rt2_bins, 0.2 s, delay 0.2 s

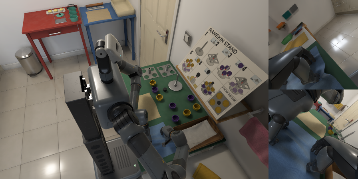R 348 -168 17, 1 0 -100, 0 100 0, 39, tips 17 19 124, 26 75 125, 6 74 124, -15 73 121. L 193 -171 16, 0 -1 -100, 0 100 -1, 41, tips 17 -18 123, 26 -75 124, 6 -76 124, -15 -72 121. Base. Camera 5 -607 1148, 18 62 -77, 95 -30 -1

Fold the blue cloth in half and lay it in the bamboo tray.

0 128 128 128 128 128 128 252 126 121 131 128 130 129 128 127 128 129 124 128 128 128 128 128 128 128 255 128 133 131 128 128 128 128 129 128 128 131 128 128 128 128
